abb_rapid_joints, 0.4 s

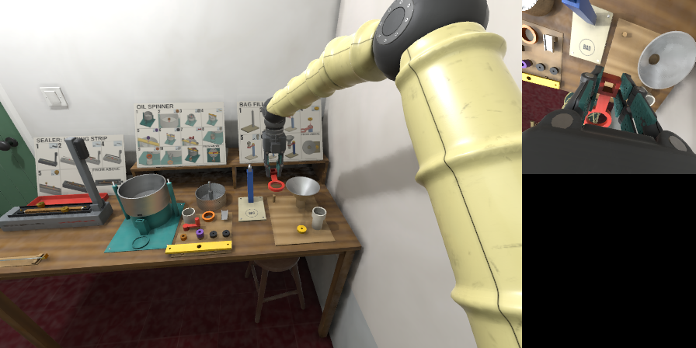R joints 133 -1 21 75 -17 -61 18, 875 -37 234, -1 0 -100, 11 -99 0, 29. Torso joints 601. Camera 139 1 666, 85 1 -52, 1 -100 0
MoveAbsJ [132.7,-0.6,21.4,75.3,-17.5,-60.8,17.9], vmax, fine, tool0;
g_MoveTo 29.4;
Set_torso [601.4];

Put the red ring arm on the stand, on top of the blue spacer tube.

MoveAbsJ [124.6,-6.7,23.0,55.5,-16.0,-71.2,17.9], vmax, fine, tool0;
g_MoveTo 0.0;
Set_torso [600.5];
